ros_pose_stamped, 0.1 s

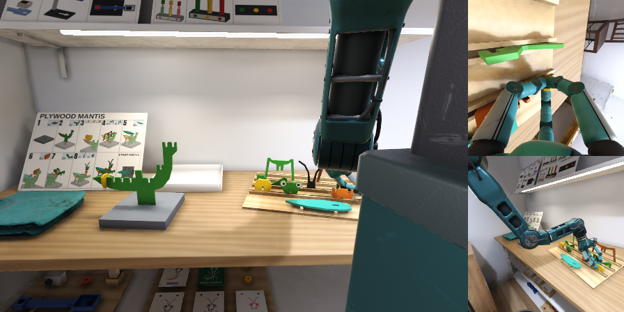R 420 -333 807, -28 -65 -71, -71 -37 61, 1, tips 0 -7 152, 6 3 152, -12 7 152. Base. Camera -142 180 1073, 95 -18 -24, -19 -98 0
pose: {position: {x: 0.4198, y: -0.3327, z: 0.8071}, orientation: {x: 0.826, y: -0.415, z: 0.024, w: 0.380}}
gripper: {position: 0.0015}
thumb: {thumb_x: 0.0000, thumb_y: -0.0065, thumb_z: 0.1516}
index: {index_x: 0.0058, index_y: 0.0033, index_z: 0.1516}
middle: {middle_x: -0.0120, middle_y: 0.0069, middle_z: 0.1524}
base: {forward: 0.0000, left: 0.0000, turn_left: 0.000}

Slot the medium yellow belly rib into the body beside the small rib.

pose: {position: {x: 0.4199, y: -0.3328, z: 0.8110}, orientation: {x: 0.826, y: -0.415, z: 0.025, w: 0.380}}
gripper: {position: 0.0075}
thumb: {thumb_x: 0.0000, thumb_y: 0.0092, thumb_z: 0.1428}
index: {index_x: -0.0137, index_y: -0.0073, index_z: 0.1372}
middle: {middle_x: 0.0102, middle_y: -0.0056, middle_z: 0.1377}
base: {forward: 0.0001, left: 0.0000, turn_left: 0.000}
